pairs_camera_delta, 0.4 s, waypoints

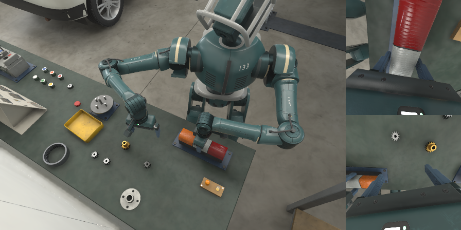R -123 76 918, 6 54 84, -97 -16 18, 110. L 142 138 987, 7 53 84, -49 75 -44, 66. Base. Camera 975, -6 -54 -84

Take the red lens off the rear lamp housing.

R: position x=+0 y=+0 z=+0 rotation rx=-0.3 ry=+0.8 rz=+0.2 | L: position x=+0 y=+0 z=+0 rotation rx=-0.3 ry=+0.4 rz=+0.2 grip=-18 | base forward=+0 left=+0 turn_left=+0.0
